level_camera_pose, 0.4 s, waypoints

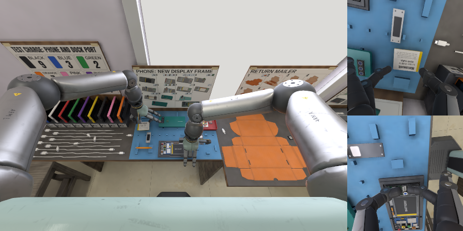R 83 709 280, 0 100 0, -1 0 -100, 10, tips 0 -15 128, 23 84 143, 0 12 131, -23 82 144. L -185 672 443, 1 100 -1, -99 1 -11, 61, tips 0 40 145, 23 -103 129, 0 -38 147, -23 -103 129. Base. Head 0 54. Camera 722, 0 81 59, 100 0 0
R521677320500600500499500400010t500500500i500500500m500500500r500500500 L454668361501600499401501489061t500500500i500500500m500500500r500500500 B500500500 E500500

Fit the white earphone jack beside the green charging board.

R521673320500600500499500400013t500499501i500514490m500503500r500518488 Lt500499500m500499500 E501500
